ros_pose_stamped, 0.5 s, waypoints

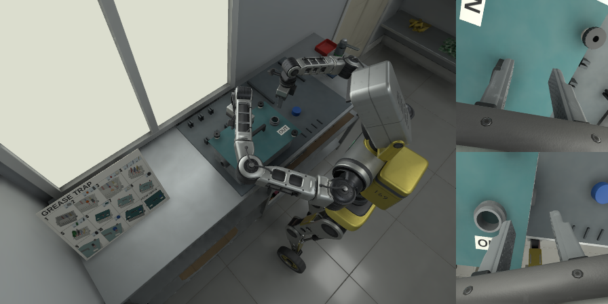R 479 -87 241, 1 0 -100, 26 -96 0, 42. L 517 180 251, 1 8 -100, 100 2 1, 42. Base. Camera 90 721 1219, 34 -38 -86, -73 -68 1
right_pose: {position: {x: 0.4790, y: -0.0875, z: 0.2407}, orientation: {x: -0.991, y: -0.133, z: -0.004, w: 0.001}}
right_gripper: {position: 0.0416}
left_pose: {position: {x: 0.5169, y: 0.1796, z: 0.2508}, orientation: {x: -0.701, y: -0.712, z: -0.032, w: 0.022}}
left_gripper: {position: 0.0416}
base: {forward: 0.0000, left: 0.0000, turn_left: 0.000}

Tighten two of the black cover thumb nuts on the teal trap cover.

right_pose: {position: {x: 0.4465, y: -0.0869, z: 0.2399}, orientation: {x: -0.815, y: -0.580, z: 0.001, w: -0.001}}
left_pose: {position: {x: 0.5974, y: 0.2268, z: 0.2265}, orientation: {x: -0.444, y: -0.896, z: -0.001, w: 0.001}}
